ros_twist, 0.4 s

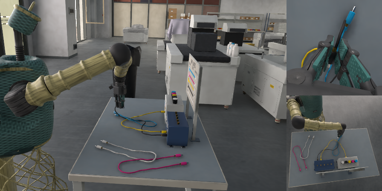R 641 177 106, 1 -1 -100, 82 57 0, 13. Base. Camera 265 -1497 726, 30 91 -30, 95 -30 3

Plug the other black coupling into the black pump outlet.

twist: {linear: {x: 0.226, y: -0.035, z: 0.013}, angular: {x: -0.01, y: 0.00, z: 0.80}}
gripper: {position: 0.000}
cmd_vel: {linear: {x: 0.000, y: 0.000}, angular: {z: 0.000}}
